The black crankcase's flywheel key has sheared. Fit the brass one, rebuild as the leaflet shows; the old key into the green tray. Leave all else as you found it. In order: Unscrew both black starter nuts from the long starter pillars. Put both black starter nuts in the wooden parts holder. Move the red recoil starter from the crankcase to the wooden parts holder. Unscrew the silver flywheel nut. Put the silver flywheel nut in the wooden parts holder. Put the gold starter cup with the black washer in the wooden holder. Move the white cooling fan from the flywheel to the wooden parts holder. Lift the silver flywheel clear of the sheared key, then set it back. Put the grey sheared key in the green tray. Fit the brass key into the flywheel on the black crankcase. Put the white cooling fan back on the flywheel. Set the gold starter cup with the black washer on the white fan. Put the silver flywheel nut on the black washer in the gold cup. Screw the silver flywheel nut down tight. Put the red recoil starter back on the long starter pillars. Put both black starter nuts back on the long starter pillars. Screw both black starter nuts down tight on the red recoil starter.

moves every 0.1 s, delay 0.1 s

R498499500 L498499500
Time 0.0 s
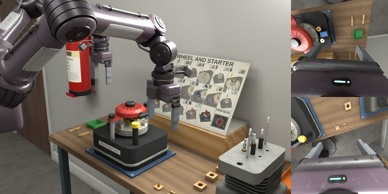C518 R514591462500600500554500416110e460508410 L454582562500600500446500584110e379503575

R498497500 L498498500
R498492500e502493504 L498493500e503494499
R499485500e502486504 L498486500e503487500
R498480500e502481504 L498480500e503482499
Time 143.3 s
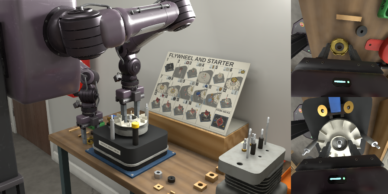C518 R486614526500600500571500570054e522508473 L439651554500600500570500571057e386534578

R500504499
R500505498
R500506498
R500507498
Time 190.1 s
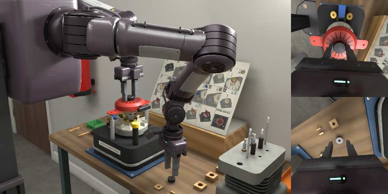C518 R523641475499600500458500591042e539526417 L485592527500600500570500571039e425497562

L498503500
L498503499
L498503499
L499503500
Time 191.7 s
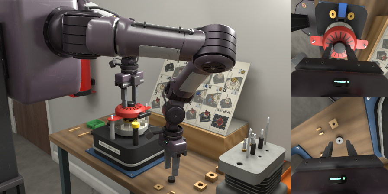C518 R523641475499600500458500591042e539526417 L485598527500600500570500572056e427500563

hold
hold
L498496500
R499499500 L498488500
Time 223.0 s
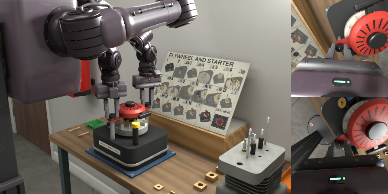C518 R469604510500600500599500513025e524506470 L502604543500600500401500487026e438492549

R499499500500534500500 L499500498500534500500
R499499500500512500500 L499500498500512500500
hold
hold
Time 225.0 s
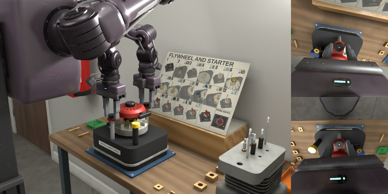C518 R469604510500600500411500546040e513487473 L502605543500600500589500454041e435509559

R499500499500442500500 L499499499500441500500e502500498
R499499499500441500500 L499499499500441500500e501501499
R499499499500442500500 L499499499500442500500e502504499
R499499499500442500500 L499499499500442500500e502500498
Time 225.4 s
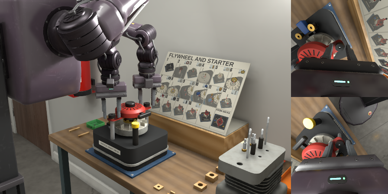C518 R469604510500600500409500459040e507480474 L502604543500600500591500541041e435510559

R499499500500441500500 L499499500500441500500e501500499
R499499499500441501500 L499500499500441500500e502504499
R500499499500442501500 L499500499500441500500e501500499
R500500499501442500500 L499500499500442500500e502500498
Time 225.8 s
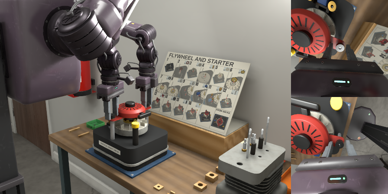C518 R469604510500600500475500403040e499474475 L502605543500600500524500597041e434509559

R499500499501441500500e494497502 L499499499500442500500e502502499
R499499499500445500473 L499499499500445500474
R499499500500467500500 L499499500500466500500
R500499500500489500500 L499500499500489500500
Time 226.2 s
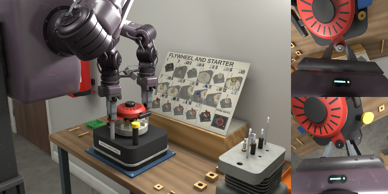C518 R469604510500600500546500411040e496472475 L502605543500600500453500588041e434512560

R499500499
L499499498500500500500
hold
hold
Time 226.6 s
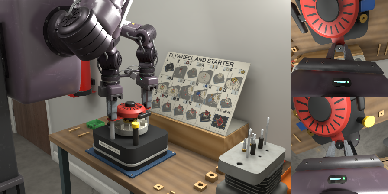C518 R470604510500600500548500412026e496472475 L502605543500600500452500588026e434512560

hold
R499499500500525500500 L500499498500525500500e504492495
R499500500500549500500 L500499498500549500500
R499500500500557500500 L500499498500557500500
R499500500500558500500 L500499497500559500500e505485492
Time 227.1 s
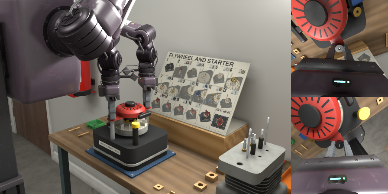C518 R470604510500600500503500400026e502476475 L502605543500600500497500600026e435507558

R499500500500559500500 L500499497500559500500
R499500500500559500500 L500499497500559500500
R499500500500558500500e514515499 L500499497500558500500e506484488
R499500500500558500500 L499499497500558500500
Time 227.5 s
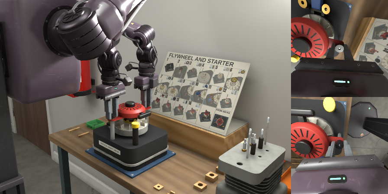C518 R469604510500600500425500434026e509482474 L502605543500600500575500566026e436500555

R499500500500559500500 L499499497500559500500
R499500500500559500500e512516499 L499499497500559500500e504495493
R499500500500559500500 L499499496500559500500e503501497
R499500500500558500500 L499499496500559500500e502501498
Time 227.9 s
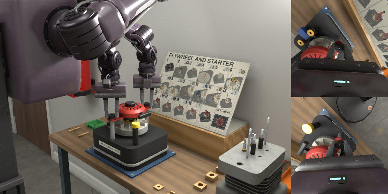C518 R469604510500600500401500517026e514488473 L502605543500600500599500484026e437496552

R499500500500558500500 L499499496500559500500e503502498
R499500500500558500500 L498499497500558500500e502502499
R499500500500559500500 L498499497500558500500e502503499
R499500500500559500500 L498499497500559500500e502503499
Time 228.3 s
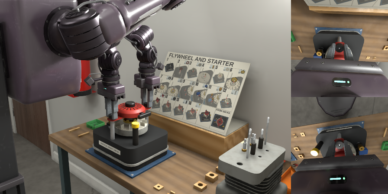C518 R469604510500600500450500587026e519495472 L502605543500600500550500413026e437496552

R499500500500558500500 L498499497500559500500e503501498
R499500500500558500500 L498499497500558500500e503501498
R499500500500559500500 L498499497501559500500e502502499
R499500500500559500500 L498499498500560500500e502503499
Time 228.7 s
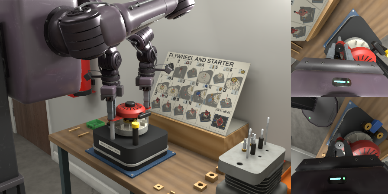C518 R469604510500600500535500594026e522501471 L502605543500600500466500406026e437496552

R500500499500559500500 L499499498500560500500e502500497
R500500499500555500500 L499499498500555500500e503501497
R499500499500535500500 L498499498500535500500
R499500499500514500500
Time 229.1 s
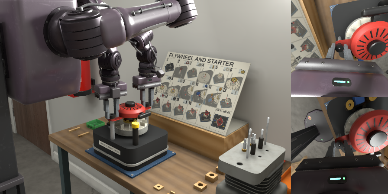C518 R469604510500600500592500540026e524506470 L502605543500600500408500460026e437495552

hold
L498499499500502500500
hold
R499500499500501500514 L498499499500501500515
hold
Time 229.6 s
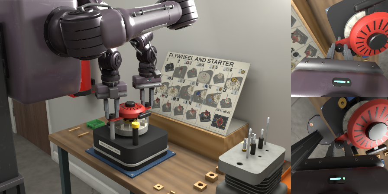C518 R469604510500600500594500535025e524507470 L502605543500600500407500464026e437495552

hold
hold
hold
L499499500
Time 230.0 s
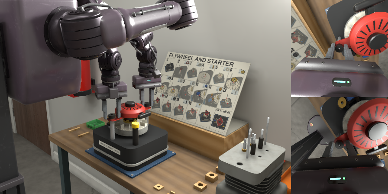C518 R469605510500600500594500534040e524507470 L502605542500600500406500465041e437495552

hold
hold
hold
hold
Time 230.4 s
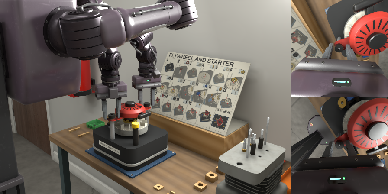C518 R469605510500600500594500534040e524507470 L502605543500600500406500465041e437495552

hold
hold
hold
L499500500
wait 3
R499491500e498488499 L498491499
R499481500e496476497 L498481499
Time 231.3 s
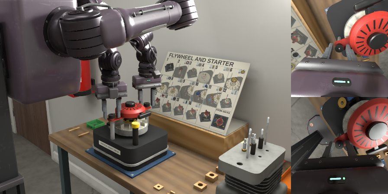C518 R470603510500600500594500534040e524505470 L502604543500600500406500465041e437494552

R500471498e498474492 L498468500
R504466496500500500520 L493460500500500500519
R519469490 L480461505
R536476482e514476458 L464468512
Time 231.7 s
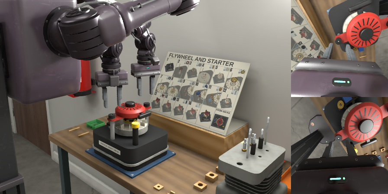C518 R473590508500600501594500534040e525495463 L498588544501600500406501465041e429485553

R547483477e516478448 L453478516500499501500
R552488474e517491444 L446486518500498501500
R554493472e515501444 L443493519500497500500
R555495473 L442498520500496500500e447506525
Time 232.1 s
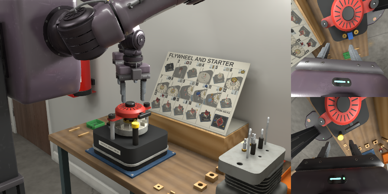C518 R496584497499600501594501534060e533489438 L476581552501600500407501462060e408477562

R553497474 L441501519500496501500e445517526
R548498476 L442503520500496501500e445520521
R536499482 L444504520500495501500
R523500489 L449504517500496501500
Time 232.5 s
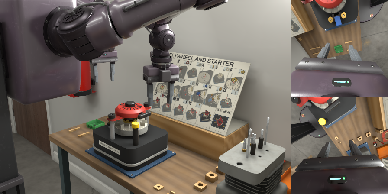C518 R517584487499600501594501534060e535492418 L451582561501600500410500456060e382485571

R510500495 L463504512500497500500
L477503507
L489502504
R500500499
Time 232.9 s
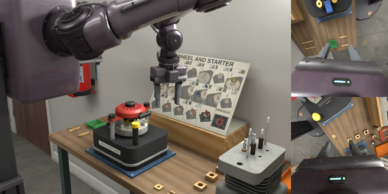C518 R519584486500600500594500534060e535493417 L439584565501600500411501454060e369489571

L500499499
hold
hold
hold
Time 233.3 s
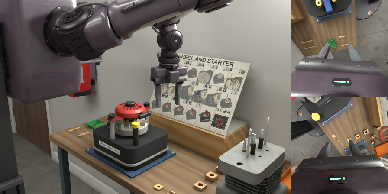C518 R520584486500600500594500534060e535493417 L440584565501600500411500454060e370488571

hold
R499499500
hold
hold
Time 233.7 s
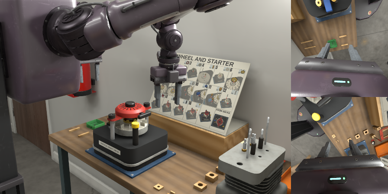C518 R520584486500600500594500534060e535493417 L440584565501600500411500454060e370488571

hold
hold
hold
hold
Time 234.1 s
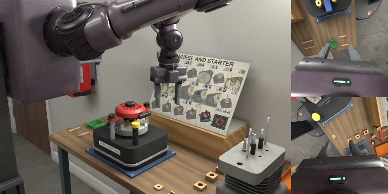C518 R520584486500600500594500534060e535493417 L440584565501600500411500454060e370488571

hold
hold
hold
hold
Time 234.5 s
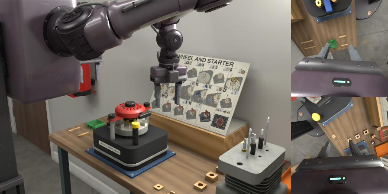C518 R520584486500600500594500534060e535493417 L440584565501600500411500454060e370488571

done
